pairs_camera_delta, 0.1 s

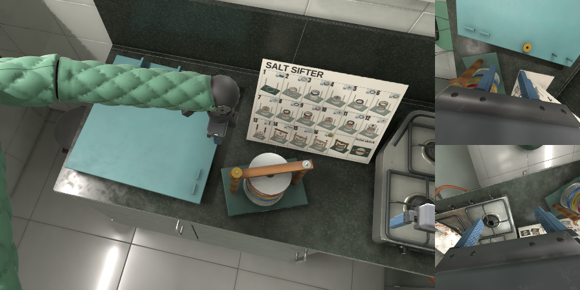R 465 193 767, 0 38 93, -97 -22 9, 110. L 7 -37 968, 0 38 93, 22 -90 37, 48. Camera 1088, 0 -38 -93

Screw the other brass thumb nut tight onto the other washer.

R: position x=+0 y=+1 z=+0 | L: position x=-13 y=-23 z=+44 rotation rx=+0.5 ry=-3.4 rz=-8.3
